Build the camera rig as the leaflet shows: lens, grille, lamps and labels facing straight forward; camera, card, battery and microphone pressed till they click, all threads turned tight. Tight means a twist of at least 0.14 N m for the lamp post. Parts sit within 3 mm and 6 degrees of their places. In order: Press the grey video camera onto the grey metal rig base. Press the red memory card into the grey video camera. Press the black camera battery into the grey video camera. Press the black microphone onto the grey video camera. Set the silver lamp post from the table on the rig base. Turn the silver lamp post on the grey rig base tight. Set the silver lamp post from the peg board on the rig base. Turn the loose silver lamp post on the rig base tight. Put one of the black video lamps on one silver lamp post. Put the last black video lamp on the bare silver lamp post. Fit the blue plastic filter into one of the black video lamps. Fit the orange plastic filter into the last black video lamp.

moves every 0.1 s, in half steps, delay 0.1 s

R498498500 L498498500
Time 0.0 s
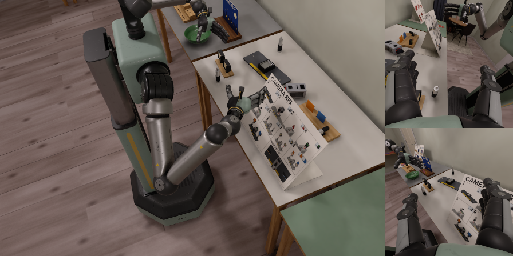C551 R536743486535523591593500464126t500425645i523574647m500574647r477574647e452768401 L506757593525521406407479470126t500576645i523426647m500426647r477426647e409742661

R498496500 L498496500
R498488500e500490500 L498488500e500490500
R498478500e500478500 L498476500e500478500
R496468499e498466500 L496466499e500466500
R496460499e500460500 L497460497e500460500
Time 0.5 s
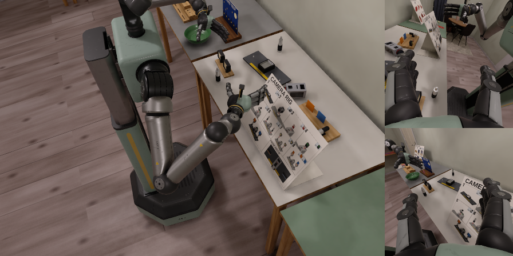C551 R536739486535523591593500464126t500425645i523574647m500574647r477574647e452764401 L506752593525521406407479470126t500576645i523426647m500426647r477426647e409737661

R498448498e504456499 L498450498e502456500
R498446498e509454498 L498446500e502456500
R498452500e505456497 L498450500e500458500
R498458500e502458498 L498458500e500460500
R498458500e500460500 L498460500e502460500
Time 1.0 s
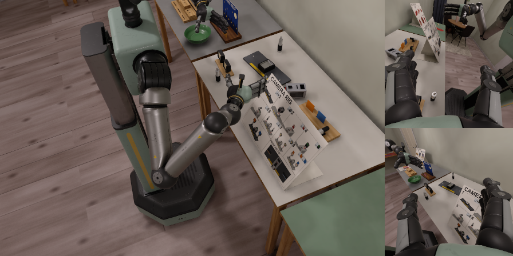C551 R536726486535523591593500464126t500425645i523574647m500574647r477574647e453752400 L507739593525521406407479470126t500576645i523426647m500426647r477426647e409726661

R498456500e500458500 L498458500e500460500
R498460500e500460502 L498458500e500458500
R498460498e500458500 L496458499e500458500
R498456498e500458500 L496456499e500458500
R496454499e500456500 L498454500e502458500
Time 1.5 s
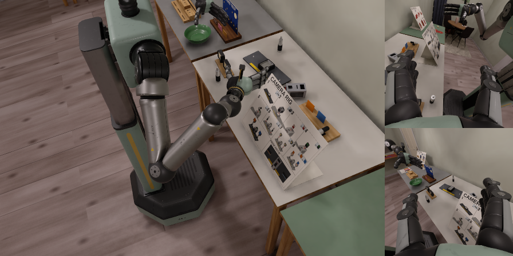C551 R537715486535523591593500464126t500425645i523574647m500574647r477574647e453740400 L506728593525521406407479470126t500576645i523426647m500426647r477426647e409714661

R496454499e500456500 L498456500e502456500
R498458500e500458500 L498460500e500458500
R498458500e500458500 L498458500e500458500
R498456500e500458500 L498456498e500456500
R498456498e500458500 L497456497e500456500
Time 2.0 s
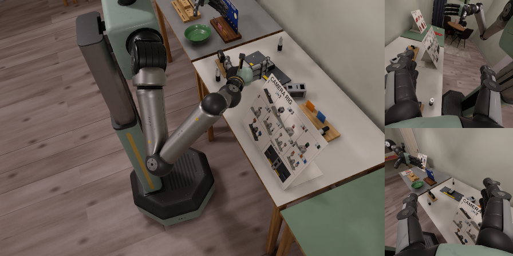C551 R536704486535523591593500464126t500425645i523574647m500574647r477574647e453731400 L507718593525521406407479470126t500576645i523426647m500426647r477426647e409705661

R498458498e500458500 L496456499e500458500
R496456499e500458500 L498454500e502458500
R496458499e500458500 L498458500e502460500
R498466500e498460502 L498466500e500460500
R498476500e493466503 L496474499e500464500
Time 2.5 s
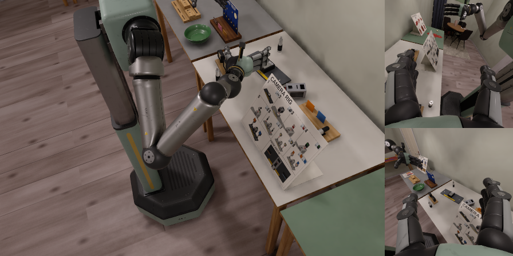C551 R536692486535523591593500464126t500425645i523574647m500574647r477574647e452717401 L507706593525521406407479470126t500576645i523426647m500426647r477426647e409691661

R498484500e495480503 L496484499e500478500
hold
hold
hold
hold
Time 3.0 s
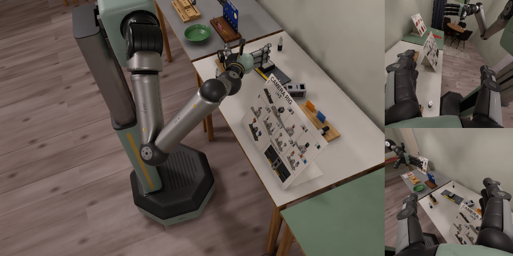C551 R537690486535523591593500464126t500425645i523574647m500574647r477574647e452715401 L506704593525521406407479470126t500576645i523426647m500426647r477426647e409688661

hold
B501500498
B503499490
B507497477
B511495465
B515493454
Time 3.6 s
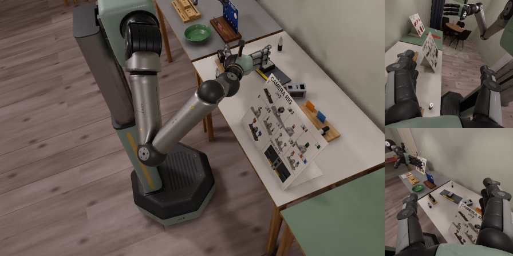C551 R536690481540523589591500459126t500425645i523574647m500574647r477574647e447715399 L511704589521521404406479475126t500576645i523426647m500426647r477426647e421688661

B518492444
B521491435
B523490429
B524489425
B523489425
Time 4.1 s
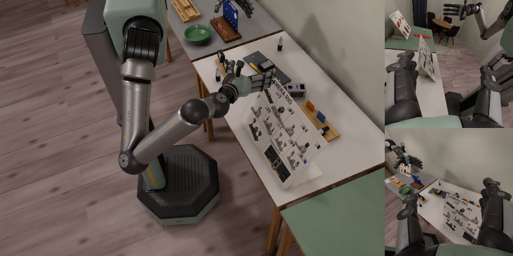C551 R537690452559523577579500439126t500425645i523574647m500574647r477574647e429715393 L537704563498521402402479497126t500576645i523426647m500426647r477426647e468688654

B524488423
B522489428
B521490434
B519492440
B516493448
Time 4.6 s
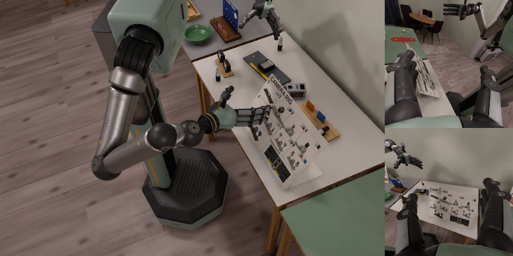C551 R528690421576523560562500422126t500425645i523574647m500574647r477574647e411715391 L556704529474521406405479522126t500576645i523426647m500426647r477426647e507688637

R497498503 B512495459
B509496471
B506498483
hold
hold
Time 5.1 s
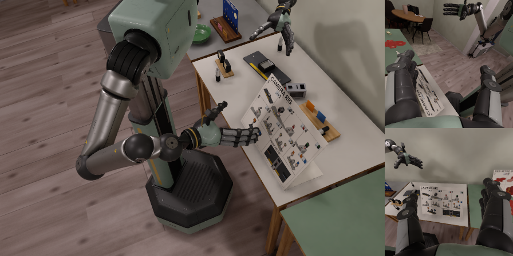C551 R520690406584522549550500414126t500425645i523574647m500574647r477574647e400715393 L563704508461521411409479535126t500576645i523426647m500426647r477426647e529688623

hold
hold
hold
hold
L506512488498496487500t500497500i500503500m500503500r500503500
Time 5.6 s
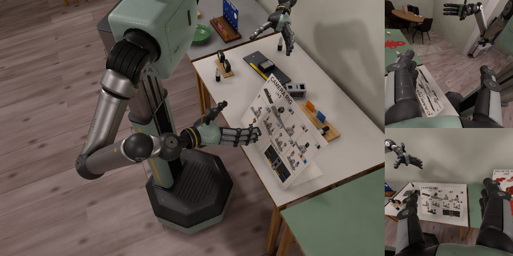C551 R520690406584523549550500414126t500425645i523574647m500574647r477574647e401715392 L563704509461521410409479535126t500576645i523426647m500426647r477426647e529688623

L511526477494492474500t500494500i500506500m500506500r500506500
L519536466493488461500t500491500i500509500m500509500r500509500
L528542458493484452500t500490500i500510500m500510500r500510500
L533542458494482450500t500490500i500511500m500511500r500511500
L536540459495480447500t500492500i500511500m500511500r500511500
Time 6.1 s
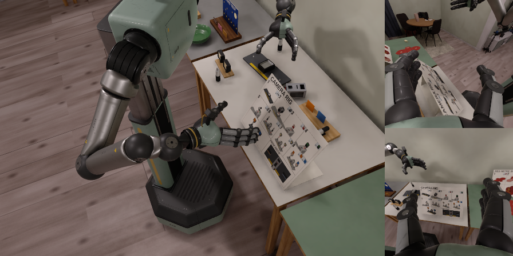C551 R520690406584523549550500414126t500425645i523574647m500574647r477574647e401715392 L569713501478526406404510526110t500565645i523437647m500437647r477437647e528694620

L537538462496476446500t500494500i500511500m500511500r500511500
L539532466499476447500t500494500i500504500m500504500r500504500
L542526471504474447500t500494500i500504500m500504500r500504500
L543520479505472451500t500496500i500500499m500500499r500500499
L546516485508470452500t500495501i500506500m500506500r500506500
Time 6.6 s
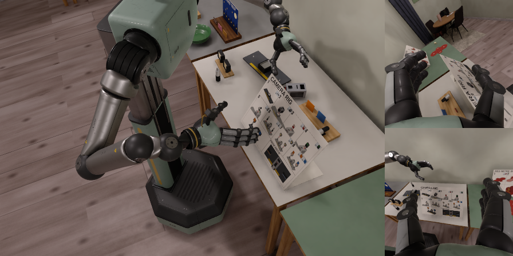C551 R520690406584523549550500414126t500425645i523574647m500574647r477574647e401715392 L581722491512529405417555507090t500556646i523448647m500448647r477448647e523704617

L548512490512468452500t500501499i500501500m500501500r500501500
L549506501516466455500t500499499i500501500m500501500r500501500
L551502509518464458500t500497499i500501500m500501500r500501500
L552498520522462463500t500484500i500508500m500508500r500508500
L550494529527462467500t500499500i500499500m500499500r500499500
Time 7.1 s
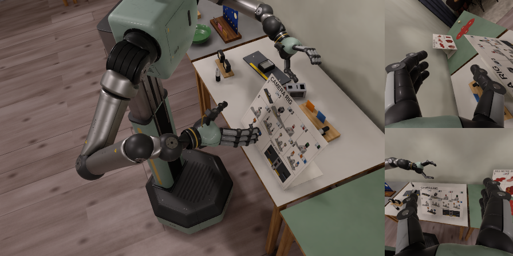C551 R520690406584523549550500414126t500425645i523574647m500574647r477574647e401715392 L596724491551529419446584496084t500553645i523451647m500451647r477451647e517713612

L548492539531460472500t500501500i500498500m500498500r500498500
L546488549533458476500e489532472
L538488557534458484500e495528471
L536486567538458491500
L528486573542460500500
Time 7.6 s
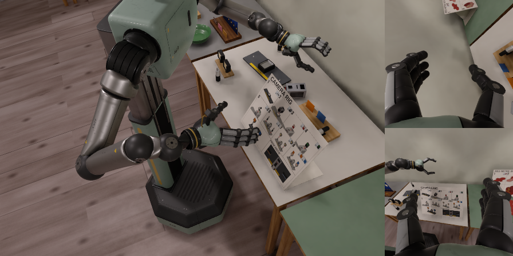C551 R520690406584523549550500414126t500425645i523574647m500574647r477574647e401715392 L609723504582535454464593508083t500552645i523451647m500451647r477451647e515720606

L520488575544462508500e546496480
L514492575545468516500e544502472
L511494574545476525500e528526451
L510496568545486529500e507550421
L513504560546498531500e502552411
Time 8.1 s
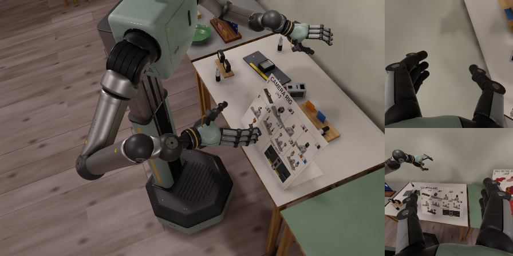C551 R520690406584523549550500414126t500425645i523574647m500574647r477574647e401715392 L614721525582557496447578533083t500552645i523450647m500450647r477450647e521727593

L520522555546510531500e501542415
L526536550543520530500e503528432
L530554548542528527500e496522444
L527570547539532526500
L520584541534534524500
